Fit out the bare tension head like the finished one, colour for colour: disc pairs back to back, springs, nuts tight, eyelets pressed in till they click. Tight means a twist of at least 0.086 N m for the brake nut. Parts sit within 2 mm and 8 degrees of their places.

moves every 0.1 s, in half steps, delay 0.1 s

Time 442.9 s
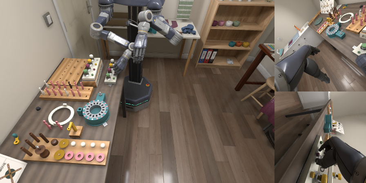C547 R456689475433574500493494400017t513523624i515567626m507543571r490541561l479539556e420626522 L499637453500600500526500596096t515512623i521394624m504394625r487393622l472396602e567628503

R501490503t504498500m500500502
R501480503m500500502r500500502l500500502
R501470503498502492500t500502500r500500502
R501466503499504481500t499505500r500500502
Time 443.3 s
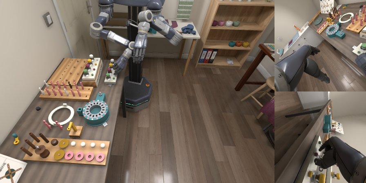C547 R456687475433575500493494400019t517521624i515568626m507543574r490541564l479539559e420625522 L499637453500600500526500596096t515512623i521394624m504394625r487393622l472396602e567628503

R498470504498504474500r500500502e460484506
R496476503499504470500t499503500e454488509
R495478502499506465500e449498513
R495478502499506465500e447506517
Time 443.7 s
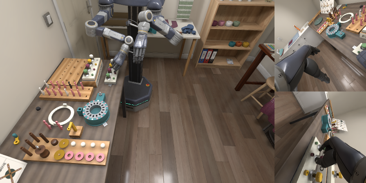C547 R457681475450587501489495401014t515526624i515568626m507543574r490541566l479539560e412622523 L499637453500600500526500596096t515512623i521394624m504394625r487393622l472396602e567628503

R496478503499506465500e449504518
R497480505499504465500
R495478504496504466500
R495480504496506466500
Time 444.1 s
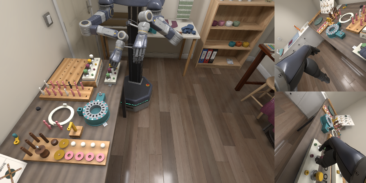C547 R457677475475597501484497401014t515526624i515568626m507543574r490541566l479539560e401623527 L499637453500600500526500596096t515512623i521394624m504394625r487393622l472396602e567628503

R495482504499506465500
R494482503499504468500
R496488503499504481500
hold
